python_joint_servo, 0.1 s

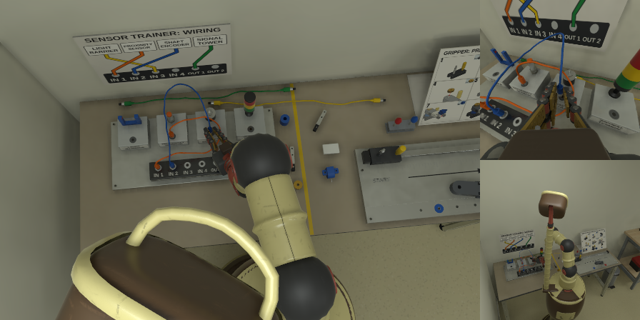R joints -33 20 63 95 -14 -52 1, 491 364 117, 56 59 -58, 72 -69 -1, 14. Torso joints 386. Camera 77 146 1485, 25 8 -96, 30 -95 0
arm.servo_j([-0.579, 0.352, 1.099, 1.654, -0.239, -0.915, 0.022])
arm.gripper.move(0.014)
torso.move(0.386)

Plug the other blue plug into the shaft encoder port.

arm.servo_j([-0.572, 0.355, 1.092, 1.651, -0.250, -0.900, 0.030])
arm.gripper.move(0.000)
